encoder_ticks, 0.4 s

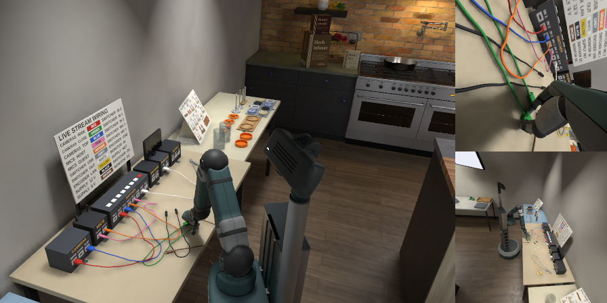R joints 75 36 125 -26 -41, 180 -504 865, -32 -33 -89, 72 -70 0, 7, tips 15 31 124, 16 62 126, 6 44 68. Torso joints 647. Base. Camera 238 908 2043, -13 -87 -48, -99 13 3
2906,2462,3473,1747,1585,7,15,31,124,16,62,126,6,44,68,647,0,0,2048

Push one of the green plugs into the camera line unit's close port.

2901,2432,3484,1766,1585,0,16,43,121,17,50,122,6,44,64,647,0,0,2048
